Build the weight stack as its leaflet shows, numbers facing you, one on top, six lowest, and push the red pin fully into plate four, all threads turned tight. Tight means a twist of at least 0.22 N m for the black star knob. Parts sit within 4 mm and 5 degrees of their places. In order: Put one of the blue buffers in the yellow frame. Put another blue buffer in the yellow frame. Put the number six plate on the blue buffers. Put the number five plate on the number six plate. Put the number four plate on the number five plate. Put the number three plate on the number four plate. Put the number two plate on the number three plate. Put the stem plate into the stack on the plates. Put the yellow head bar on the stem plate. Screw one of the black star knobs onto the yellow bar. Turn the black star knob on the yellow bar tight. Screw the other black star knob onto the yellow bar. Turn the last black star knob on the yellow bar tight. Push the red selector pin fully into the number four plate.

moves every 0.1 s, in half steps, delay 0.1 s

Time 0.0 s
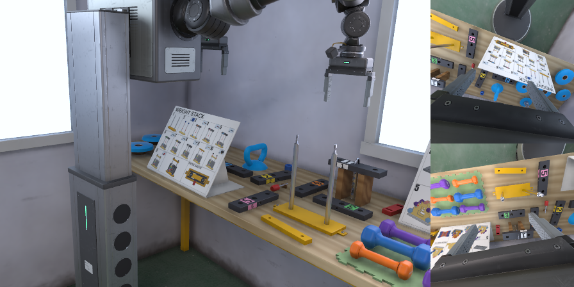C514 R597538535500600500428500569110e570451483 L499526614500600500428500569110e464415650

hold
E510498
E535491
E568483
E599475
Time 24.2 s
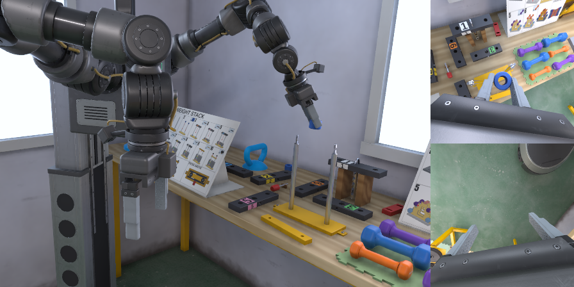C514 R473573407500600500525500597110e415487406 L578555539550587505510500400035e531470589

hold
L502500500 B500500500
L506500498
L510502495500498500500
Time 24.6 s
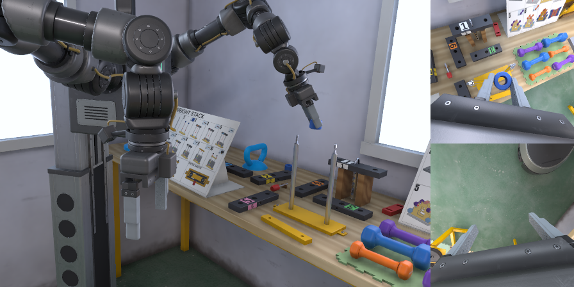C514 R473573408500600500525500597110e415487406 L579555538550587505510500400035e531470589

L517502493500496500500
L523504492
L527506490500496500500
L531510486500494498500
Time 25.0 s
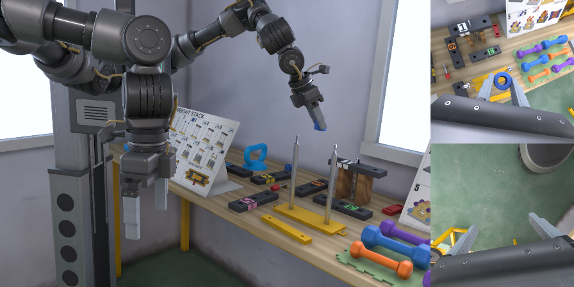C514 R473573407500600500525500597110e415487406 L582556537549587506512501401035e531472587

L535512484500494498500
L533514486
L525516490498496500500
L520518493
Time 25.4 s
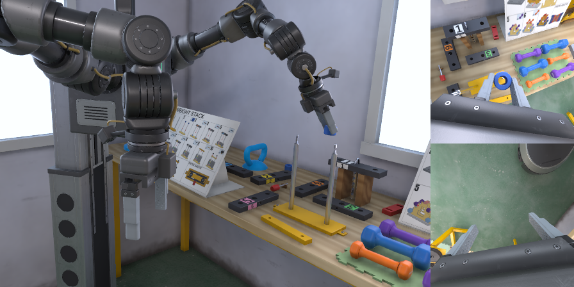C514 R473574407500600500525500597110e415487406 L589558534549586508516501401035e531477581

L515520493500498500500
L510518495
L506516496
L504510498
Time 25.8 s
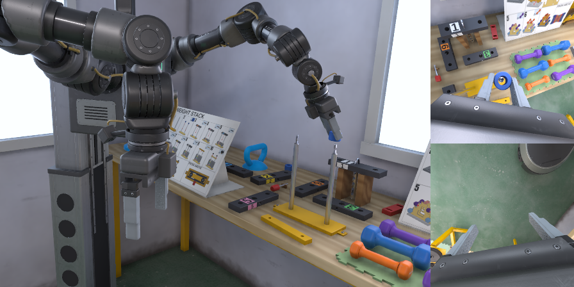C514 R473573407500600500525500597110e415487406 L592563532549587509517500401035e532482578

L502504500
hold
L500500502500498500500
L500500500
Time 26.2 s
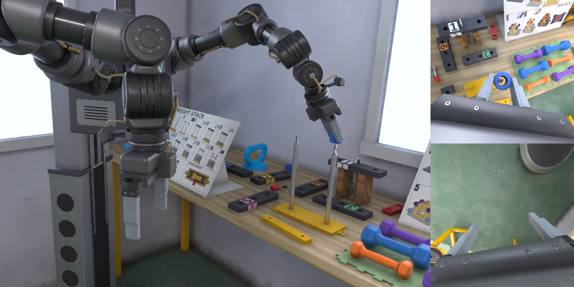C514 R473573407500600500525500597110e415487406 L593563532549587509517500401035e532483577

hold
hold
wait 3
L500504500500500500506
L500512500
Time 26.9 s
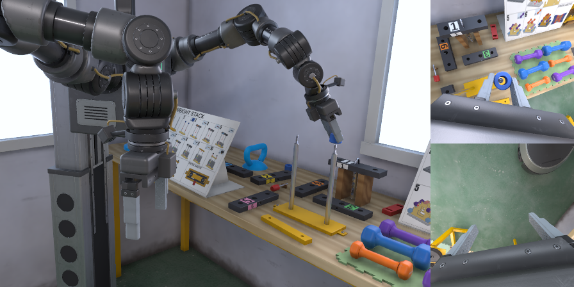C514 R473573407500600500525500597110e415487406 L593564532549587509518500402035e532484577

L500524500
L502534500498502500500
L502538500
L500536502e514530503
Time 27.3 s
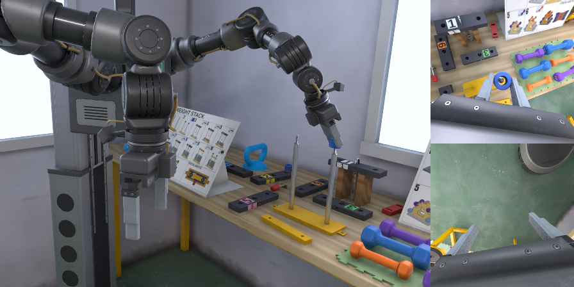C514 R473573407500600500525500597110e415487406 L593568532549587509518500402035e533486577

L498538500e512532503
L500538500500500496500e510532497
L502544502503500486500e509538491
L502552502505500478500e507548488
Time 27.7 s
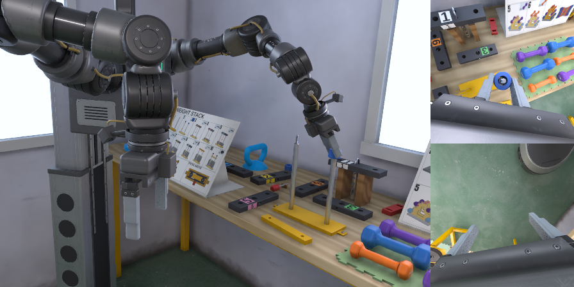C514 R473573407500600500525500597110e415487406 L593576532550586509517500402035e535493577

L502554500506500470500e501552480
L502552500506500466500e498558474
L502552502506500464500e496566476
L504558502506500468506e495580478
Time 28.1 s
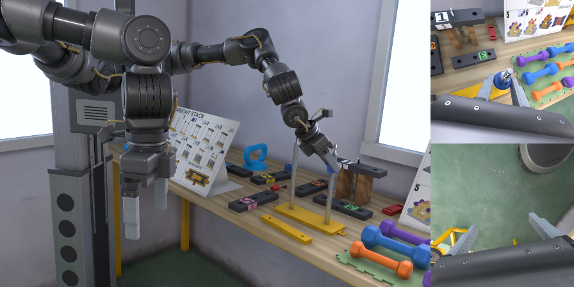C514 R473573407500600500525500597110e415487406 L593587532566574512518500402036e536503573

L504566500503500478500e495582484
L502574500503500488500e495586492
L502584502e496590502
L502586502e495588508
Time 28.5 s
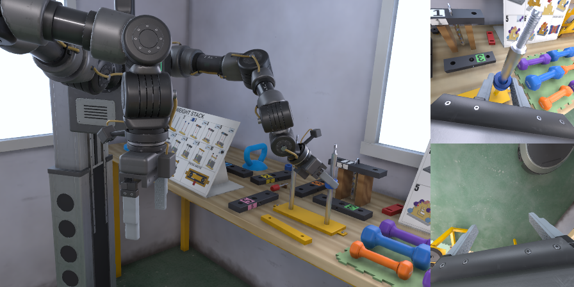C514 R473574407500600500525500597110e415487406 L593600532577562514518500402036e534520570

L502584500e493582512
L500584500e489580511
L500572500e487566509
L500558500e487552507
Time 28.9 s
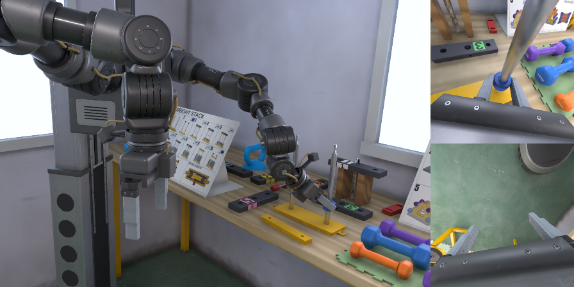C514 R473573407500600500525500597110e415487406 L593618532577562514518501402036e533538571

L500540500e491536507
L500526500e495524508
L500514500e498512504
L500506500
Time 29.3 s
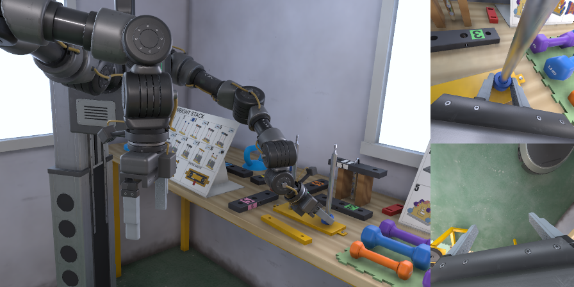C514 R473573407500600500525500597110e415487406 L593628532577562514518500402035e530547572

hold
hold
L500502500500500500517
hold
hold
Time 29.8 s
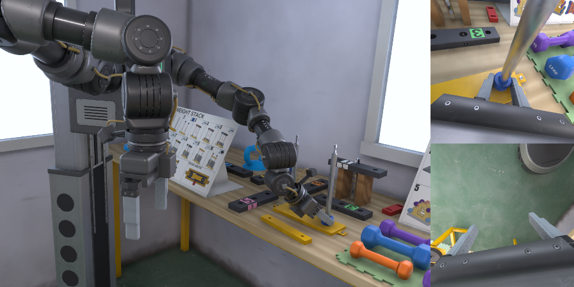C514 R473573407500600500525500597110e415487406 L594628532578561514518500402035e530548572

hold
hold
hold
L496496500
L490492499
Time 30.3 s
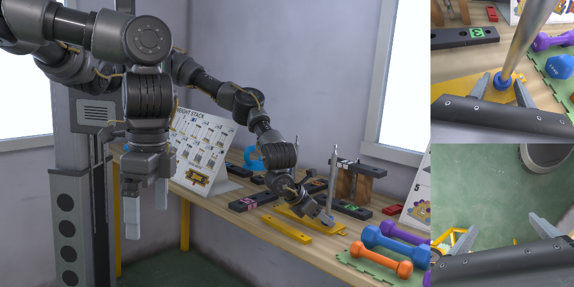C514 R473573407500600500525500597110e415487406 L594629532578561514518500402052e530548572

L482486497
L470478494500500502500
L460468493498500506500
L455462491497500512500
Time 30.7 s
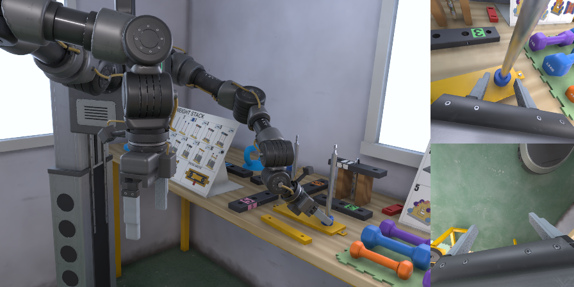C514 R473573407500600500525500597110e415487406 L590626531577562514518500402052e531546573

L455460491497500522500
L455460491494500532500
L456458493494498536500e521442511
L456460493493498538500e520428507
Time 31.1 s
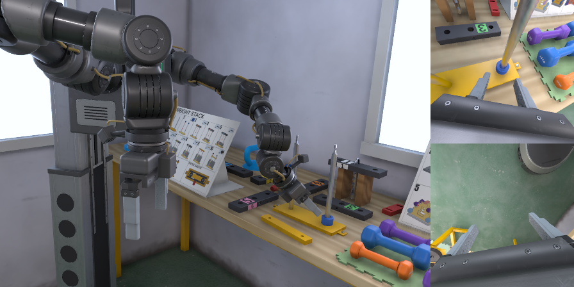C514 R473573407500600500525500597110e415487406 L580618530568573511517500401052e535540576

L458452493493498538500e518424507
L462444493494496536500e514424507
L468430494494492530500e508412503
Re500500500 L476420496494488524500e500404496
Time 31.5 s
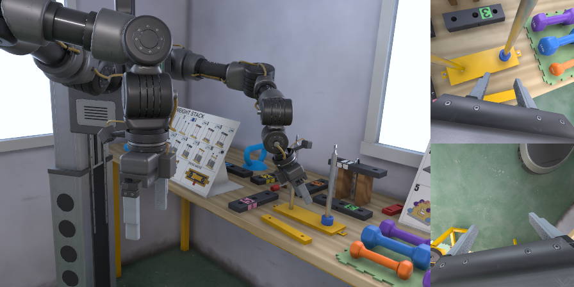C514 R473574407500600500525500597110e415487406 L572608528547588509519500402052e539525577

L482408499495484518500e492392493
L488396501497480514500e483390489
L495392508497478510503e476388492
L499398516497478508500e474394500
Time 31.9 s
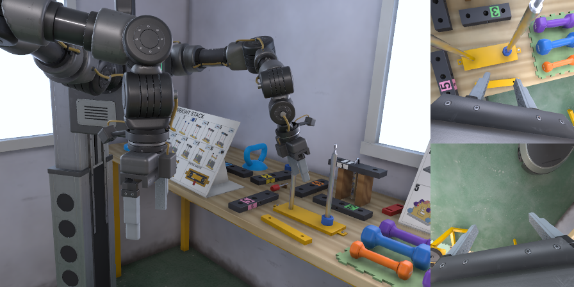C514 R473573407500600500525500597110e415487406 L568589528534594510529499404052e537503576

L502408526497478508500e475404510
L504418536498478506500e479416521
L505434550498478506500e486426533
L506446561498478506500e491438543
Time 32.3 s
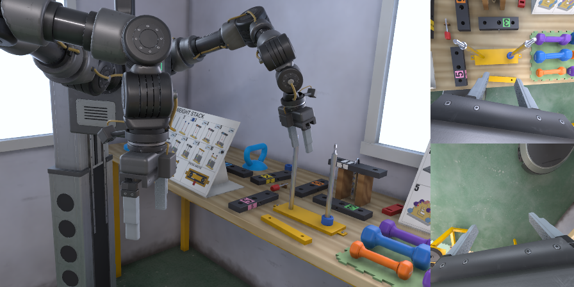C514 R473574407500600500525500597110e415487406 L568570533528595513544500410055e532483579

L509458571498478506500e502454558
L510470583498478506500e513470573
L512482595496478506500e520480586
L513494605496478506500
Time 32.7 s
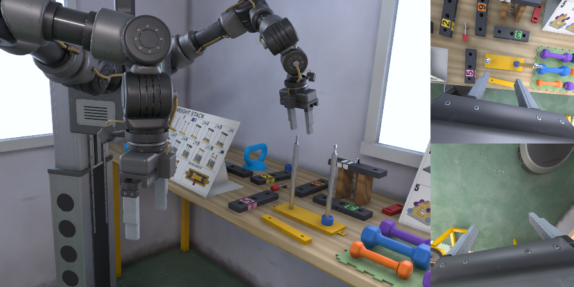C514 R473573407500600500525500597110e415487406 L570560547522596515558500418055e533473591

L514502613496478504500
L514506615498478504500
L514508615498478506503
L514510613496478506500
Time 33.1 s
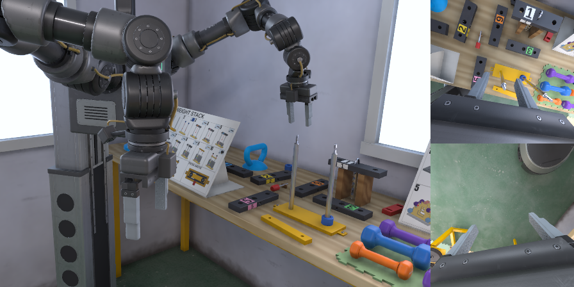C514 R473573407500600500525500597110e415487406 L573560570516598515570499429055e538471612

L512514613496478504500e499508598
L512520613496478504500e496510592
L513526605496480504500
L513534603496478504500
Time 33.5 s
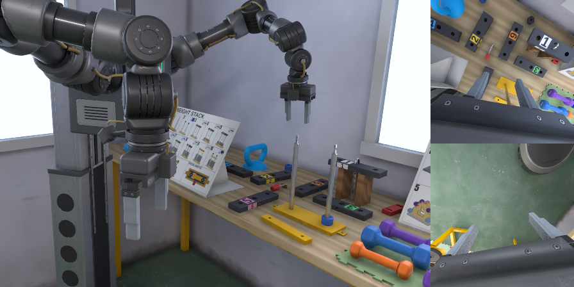C514 R473573407500600500525500597110e415487406 L576563594510598514581500441058e538474633

L513542601496478502500
L513550599496478502500
L512556595496478502500
L512562593494478502500e492542562
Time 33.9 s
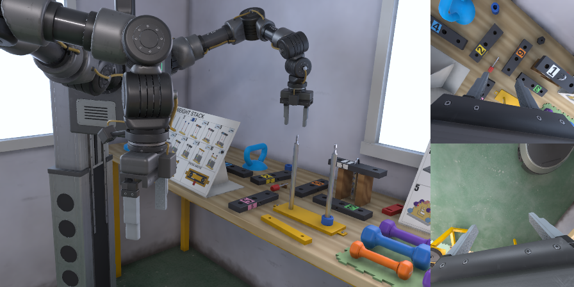C514 R473573407500600500525500597110e415487406 L580572615506599512589500454058e538481650

L512568591494478502500e492554562
L512572589494478502500e492566562
L510574587496478502500e493566552
L512576587496478502500e491570547
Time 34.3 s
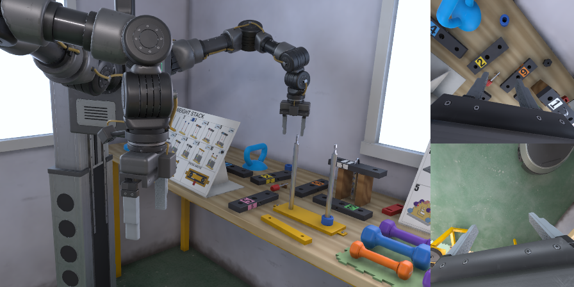C514 R473573407500600500525500597110e415487406 L582586634503600508595500469058e536492663

L512572583494480500500
L511570581494480500500e487564537
L509568579496480500500e488562531
L509564575496480500500e493550518
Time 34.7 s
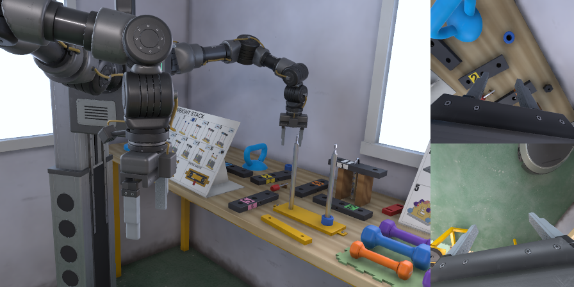C514 R473573408500600500525500597110e415487406 L585601652501600504599500484058e535506672

L510556565496484500500e495544512
L508550557496486500500e495546508
L507540545496488500500e496542504
L506528534498490498500e500526504
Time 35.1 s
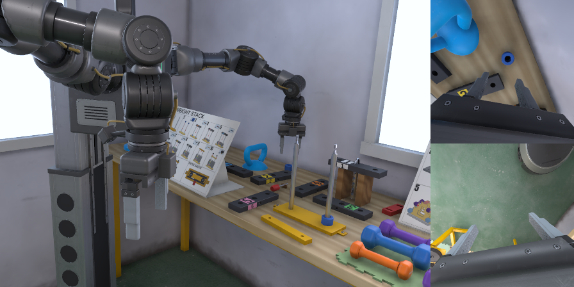C514 R473574408500600500525500597110e415487406 L587614666499600501600501497058e533517675

L503520522
L501512512500498500500
L502506506500498500500
hold
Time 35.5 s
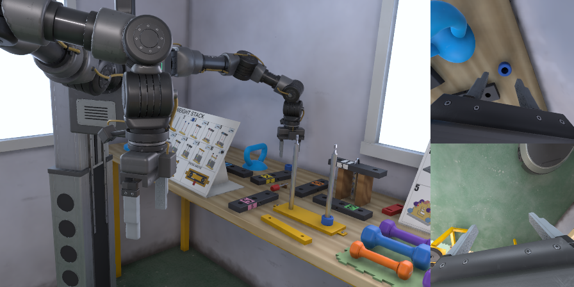C514 R473573408500600500525500597110e415487406 L588619671500600500600500501058e533521675

hold
hold
L502504502
L502514502
L504528504
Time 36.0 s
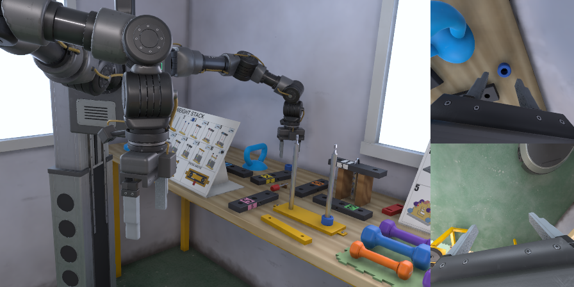C514 R473573408500600500525500597110e415487406 L589619672500600500600500502058e534521674

L506540506498500500500
L506546506
L504544504
L502532500
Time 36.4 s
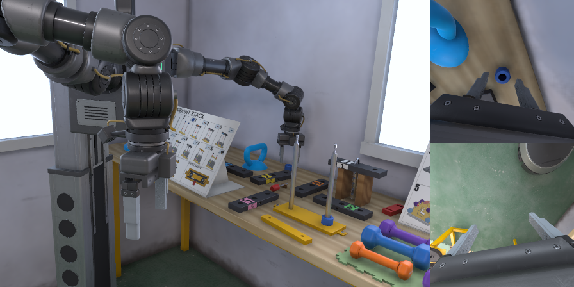C514 R473573407500600500525500597110e415487406 L589627673500600499600500502058e535527671

L500520500500500498460
L500510500500500500460
L498504500500500500460
L500502498500500500460
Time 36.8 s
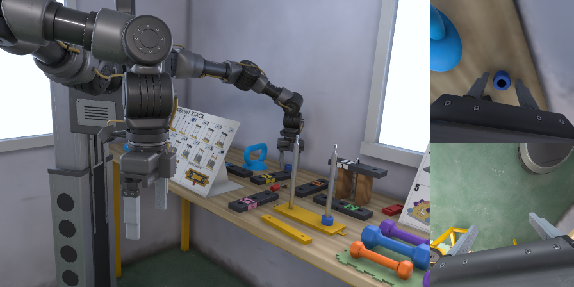C514 R473573407500600500525500597110e415487406 L590632673500600499600500502054e536531669

L500500502500500500461
L500500500
hold
L496492498
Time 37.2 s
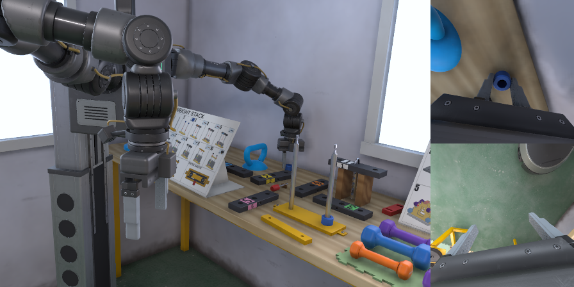C514 R473573408500600500525500597110e415487406 L590632673500600499600500502035e536531669

L494482496
L493466491
L491450491502500500500
L490434493
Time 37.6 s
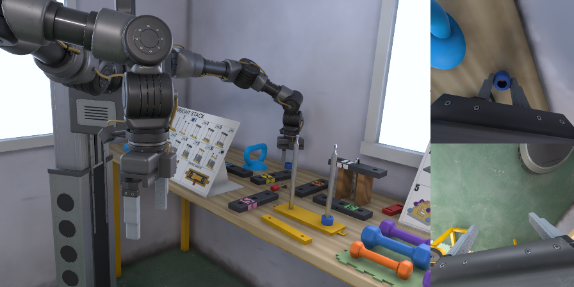C514 R473573408500600500525500597110e415487406 L589628672500600499600500502035e535528672

L494428496
L498434498
L500446500
L500466500e500472504
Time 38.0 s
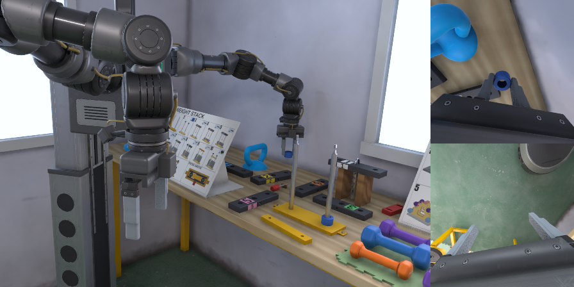C514 R473573407500600500525500597110e415487406 L587614671500600500600500502035e532519677

L500482500e500484500
Le500496500
hold
hold
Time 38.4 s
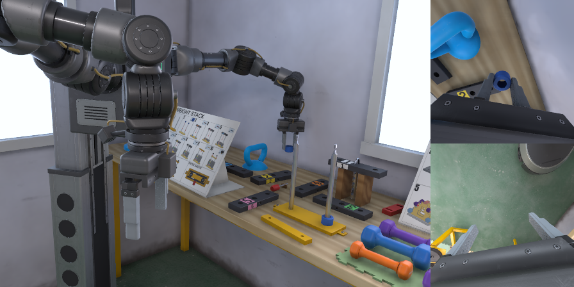C514 R473574407500600500525500597110e415487406 L587610671500600500600500502035e532516677

hold
L499492492500504500500
L497480480500508500500
L495462462500516500500
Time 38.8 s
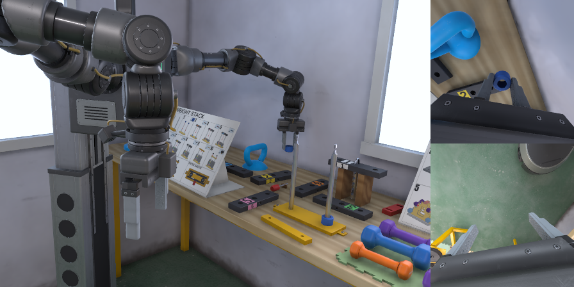C514 R473573408500600500525500597110e415487406 L587609670500600500600500500035e532515677

L492448443500524500500
L489434427500532500500
L488430415500536500500
L488430409500536502500
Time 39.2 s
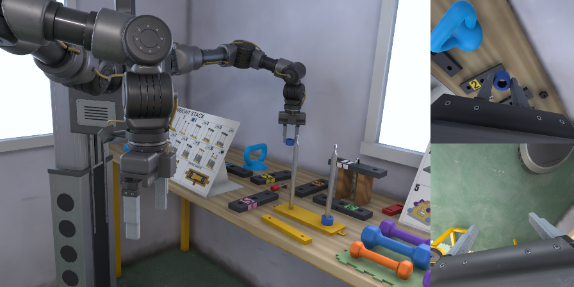C514 R473573408500600500525500597110e415487406 L585597657501600500598500481035e531509677

L486432405500536502500e514444467
L487436403498536502500e515440461
L487438401498536500500e515444457
L487442401500536500500e515446449
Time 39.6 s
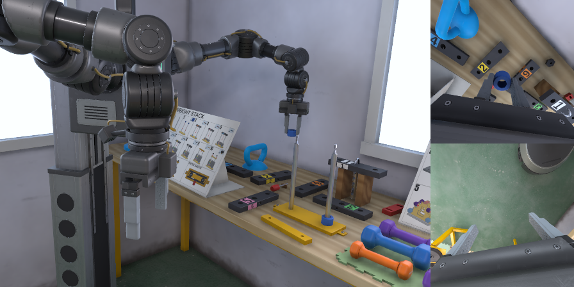C514 R473573407500600500525500597110e415487406 L582583637500600500590500456035e533498671

L485444399500538500500e516442439
L485450397500536502500e516450437
L485450395500536502500e517460433
L487452395500536500500e515462431
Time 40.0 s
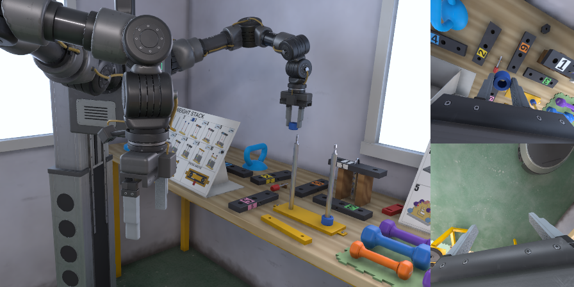C514 R473573407500600500525500597110e415487406 L579572616500600500575500434035e537487659

L487456399498536500500e507450424
L487462401498534500500e505452422
L487466403500532500500
L486470405500532500500
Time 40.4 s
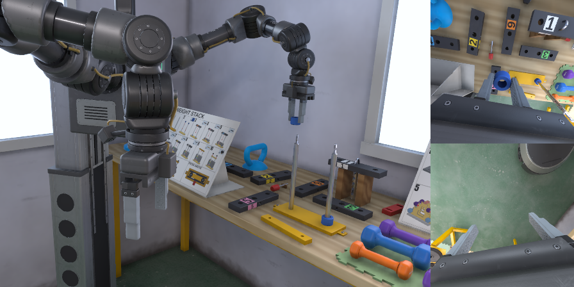C514 R473573407500600500525500597110e415487406 L575563595500600500556500417035e538478644

L488476409500530500500
L488482413500530502500
L488486413498528500500
L487492423498526500500
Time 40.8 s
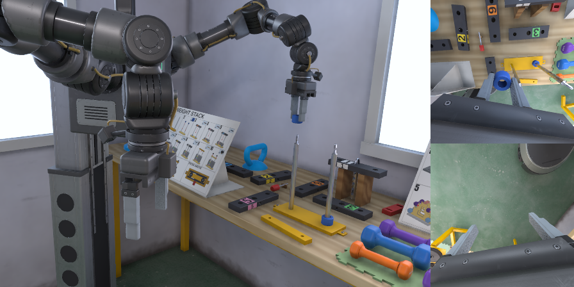C514 R473573407500600500525500597110e415487406 L573558576500600501536501407035e539474628

L490498433500522500500
L494504447500518500500
L495510460500514500500
L496516472498510500500e500504474
